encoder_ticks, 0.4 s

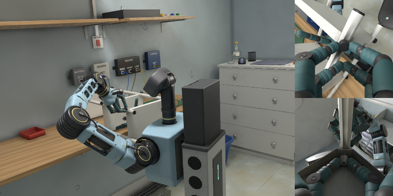R joints 14 36 -25 129 -7 50 -113, 316 -56 949, -20 67 72, 20 75 -64, 112, tips 18 -92 115, 19 92 115, -19 12 132, -19 -12 132. L joints 144 41 -100 104 -21 70 165, 321 -6 989, -12 -65 -75, -23 75 -62, 12, tips 18 14 131, 19 -14 130, -19 -6 127, -19 5 127. Torso joints 391. Base. Camera -532 1007 1346, 55 -80 -23, -83 -55 -8
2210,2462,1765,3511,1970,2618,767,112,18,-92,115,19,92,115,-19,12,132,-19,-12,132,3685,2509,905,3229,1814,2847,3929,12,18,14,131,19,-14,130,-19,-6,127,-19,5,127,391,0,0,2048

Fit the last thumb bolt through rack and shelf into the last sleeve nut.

2215,2457,1758,3519,1965,2605,767,112,18,-92,115,19,92,115,-19,0,127,-19,-2,128,3678,2510,907,3232,1815,2841,3922,0,18,3,126,18,4,122,-19,3,123,-19,-4,123,391,0,0,2048
